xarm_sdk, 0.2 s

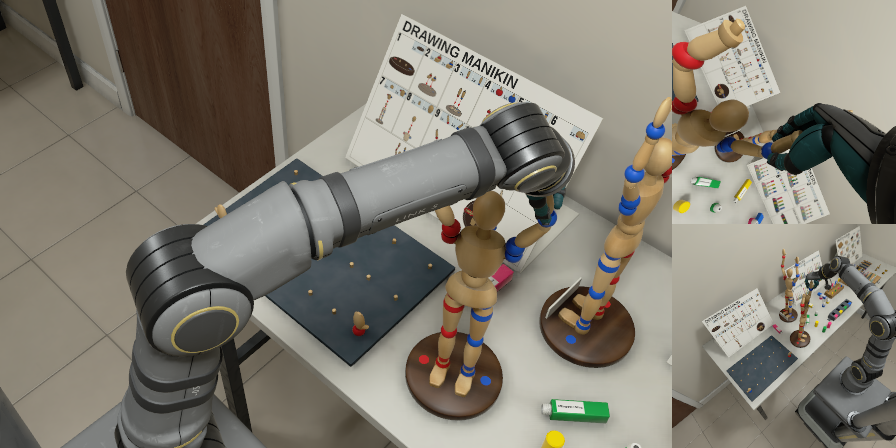R 525 -119 1231, 14 -20 -97, 94 35 6, 13, tips 12 23 104, 20 50 106, 5 47 104. Base. Camera -60 -376 1885, 45 47 -76, 71 -70 -1
arm.set_servo_cartesian([525.3, -118.9, 1231.1, 176.5, 13.9, 109.6])
arm.set_gripper_position(137)
arm.move_thumb(11.6, 22.6, 104.1)
arm.move_index(19.9, 49.6, 105.6)
arm.move_middle(5.1, 46.8, 103.6)
base.move(0.0, 0.0, 0.0)

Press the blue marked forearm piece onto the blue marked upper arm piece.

arm.set_servo_cartesian([520.6, -111.4, 1263.8, 176.5, 13.9, 109.6])
arm.set_gripper_position(302)
arm.move_thumb(12.6, 16.6, 104.1)
arm.move_index(19.9, 59.7, 104.6)
arm.move_middle(5.0, 57.3, 104.5)
base.move(0.0, -0.2, 0.0)
